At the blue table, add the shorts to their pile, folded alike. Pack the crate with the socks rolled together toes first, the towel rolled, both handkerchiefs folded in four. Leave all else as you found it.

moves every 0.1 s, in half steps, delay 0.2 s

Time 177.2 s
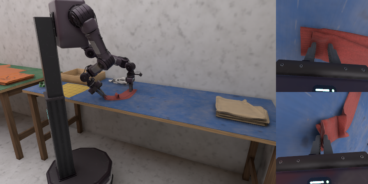C521 R434638601566575509574433510007e449558548 L484642642500600500480501402030e403554637

R506498499501500498520
R504494501500500500500
R500492500499500502506
R487488497499500504500
R475482495500500510504
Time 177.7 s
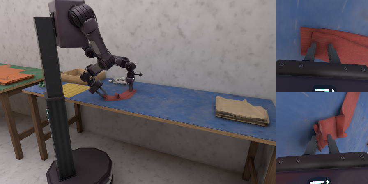C521 R435637601566575509574434510033e450558546 L484642642500600500480501402030e403554637

R475480495499500514500
R480484496497500516500
R484486497498500522500e509508464
R487488497497500526505e514506457
R491490498497500529500
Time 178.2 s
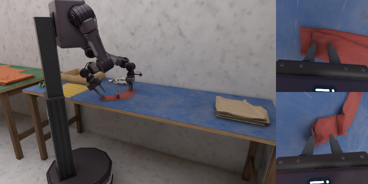C521 R430632600556582507582443511037e449561538 L484642642500600500480501402030e403554637

R491492498496500530500
R496494499496500527500
R498498499496500527500e486508463
R506498499497500529500
R514498501497500529500e470510467
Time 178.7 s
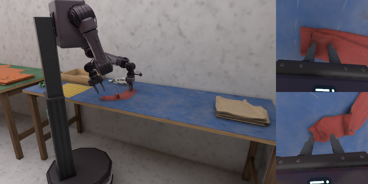C521 R428629600532595504594468513042e448563527 L484642642500600500480501402030e403554637

R520500504496500527500e454512475
R523500503497500526500e443512487
R523500503498500522500e449510499
R518504500497500516500e458506507
R508504499498500509500e478502505
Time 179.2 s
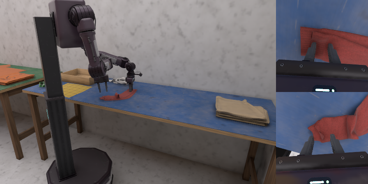C521 R433628601506600501599494513042e436566522 L484642642500600500480501402030e403554637

hold
hold
hold
R500514497501496498506e523500491 L496492499
R500528497501488496515e547496484 L496474499
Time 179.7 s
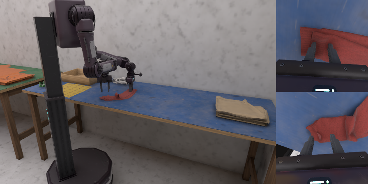C521 R435629601500600500599500514042e433566523 L484642642500600500480501402030e404554637

R501538496501482493500 L493456499
R501540496502480494516 L487444503500498500500
R501534496502484494500 L478448508499488502500
R500524497 L467454512499478502503
R498516499 L449458515500470500500
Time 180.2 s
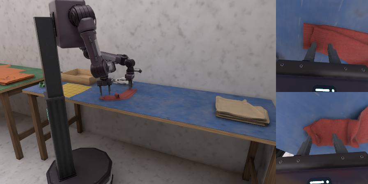C521 R435637600504600501596496527058e448563521 L482631643500600500482500402030e398558634

R498512499 L432462519500468500505
R498510499 L420466522500468500500
R498510499 L416470524500468500508
R498508499 L416474524500468503500
R498508499 L417478519500468503500
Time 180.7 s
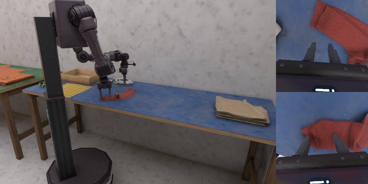C521 R435640600505600501596495528058e450562521 L466620648501600500510500401038e383565621

R498508499 L415480518502468501500
R498506499500498500500 L416482517500472500505e469500446
R498506499 L443490510499482502500
R500506500 L477498502
L497502500502498501500
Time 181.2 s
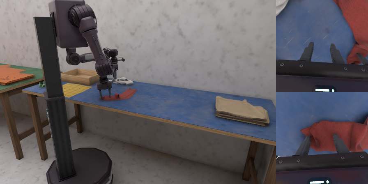C521 R435642600505600501596495529058e451562521 L444614654501600500537499407043e374565607

hold
hold
hold
R503504500500500500493
R504504501500500500485
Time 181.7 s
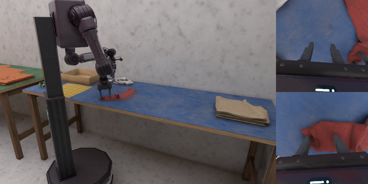C521 R435642600505600501596495529058e451562521 L443614654500600500539500408043e373565607

R506504499
R507504501501500498478
R507502501
R506502499500500500493
R506504499
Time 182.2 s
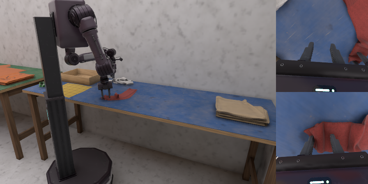C521 R437642601505600502596495529036e451562522 L443614654500600500539500408043e373565607

R504502501500500500492
R507502501
R504502501500500500493
R506502502
R504502501500500500494
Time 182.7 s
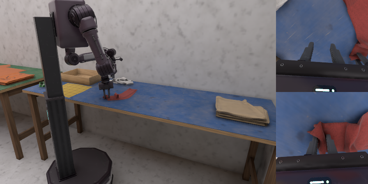C521 R439642601505600502596495529015e452562522 L443614654500600500539500408043e373565607

R506502499
R504502501500500500495
R506502502
R504502501
hold
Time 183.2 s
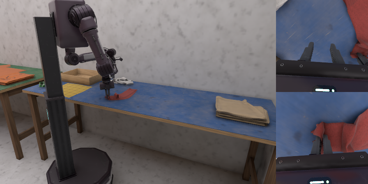C521 R440642601505600501596495529005e452562523 L443614654500600500539500408043e373565607

hold
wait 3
Re514496509
Re533486520
Re545478527
Re549474532
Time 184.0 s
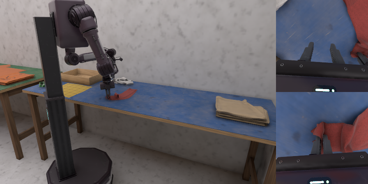C521 R441642602505600502596495529005e456560524 L443614654500600500539500408043e373565607

R500502500e547472534
Re545468537
R498502499500500500500e543464538
Re542462540
Re540460543
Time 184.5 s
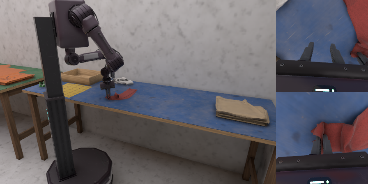C521 R441642602505600502596495529005e469552534 L443614654500600500539500408043e373565607

Re534456546
Re529454547
Re525454549
R501498498e519464534 L496502505501496498500
R506490499499502502500 L494500513503490497500
